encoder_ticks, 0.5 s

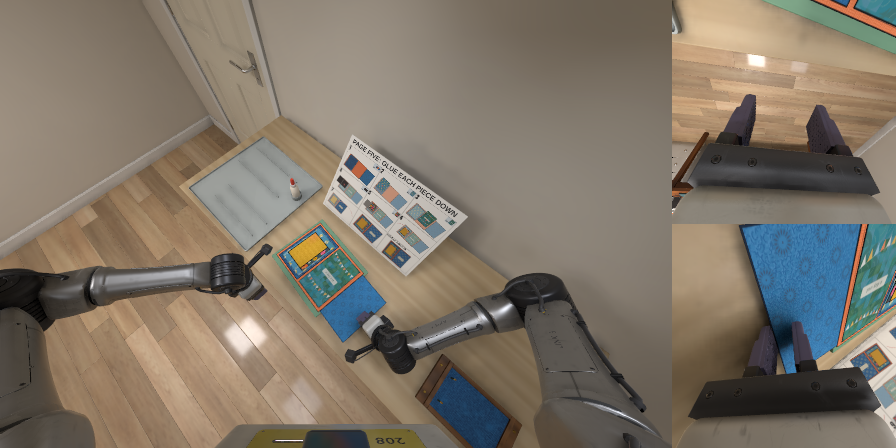R joints 47 36 -125 123 -11 -65 -4, 230 -94 22, 41 33 -85, 66 54 53, 22. L joints 64 57 -108 124 -127 68 -148, 330 250 110, 0 0 -100, -71 -70 0, 64. Torso joints 537. Base. Head 0 66. Camera 220 0 803, 41 0 -91, 0 -100 0
2579,2453,628,3442,1926,1309,1998,22,2772,2694,821,3464,603,2819,368,64,537,0,0,2048,2047,2797

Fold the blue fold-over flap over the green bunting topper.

2585,2455,630,3453,1934,1303,1994,22,2772,2694,821,3464,603,2819,368,64,537,0,0,2048,2047,2797
